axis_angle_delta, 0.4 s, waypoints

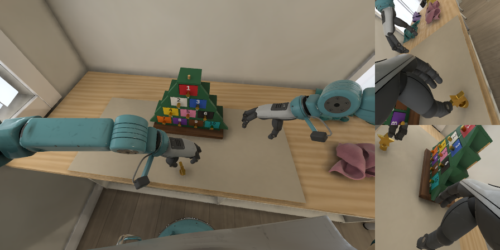R 419 -287 882, 1 0 -100, 64 77 1, 77, tips 15 1 125, 21 92 126, 4 93 125. L 340 -17 861, 3 0 -100, -19 98 -1, 41, tips 15 -19 124, 21 -75 125, 4 -75 125. Base. Camera 157 -8 1311, 59 -7 -81, -12 -99 0

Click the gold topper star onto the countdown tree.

right position: 0.0 0.0 0.0; index: 0.0 0.0 0.0; middle: 0.0 0.0 0.0
left position: -0.8 0.5 -0.6; rotation: -0.01 0.76 0.65 2.5; gripper: 2.0; thumb: 0.0 -1.1 -0.1; index: 0.0 0.8 -0.1; middle: 0.0 0.6 0.0
base: 0.0 0.0 0.0
